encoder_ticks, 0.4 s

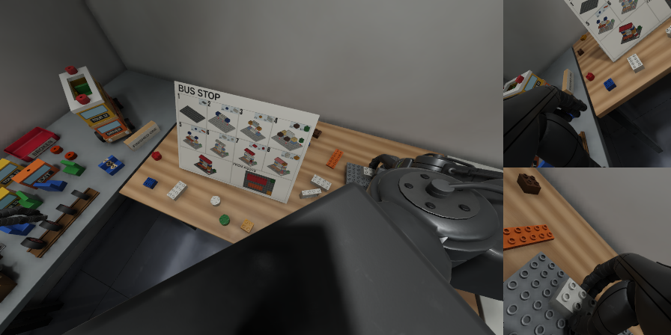R joints 71 135 -119 130 19 -31 84, 172 -536 43, 0 0 -100, 73 -69 0, 26, tips 13 21 104, 19 59 105, 6 59 105, -9 36 47, -18 35 43. L joints 127 110 -118 126 99 -68 -23, 358 372 192, 0 -1 -100, -76 64 0, 81, tips 13 10 103, 18 -89 104, 3 -90 105, -11 -90 102, -24 -88 86. Torso joints 665. Base. Camera 110 -30 559, 45 -23 -86, -45 -90 0
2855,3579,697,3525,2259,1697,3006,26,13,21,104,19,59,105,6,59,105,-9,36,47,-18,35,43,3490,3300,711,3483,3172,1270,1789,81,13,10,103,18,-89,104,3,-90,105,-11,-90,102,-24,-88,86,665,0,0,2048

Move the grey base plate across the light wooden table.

2892,3573,643,3500,2221,1708,3011,11,16,53,91,18,43,100,5,44,98,-9,35,47,-18,35,44,3489,3300,708,3483,3170,1272,1788,81,13,10,103,18,-89,104,3,-90,105,-11,-90,102,-24,-88,86,666,0,0,2048
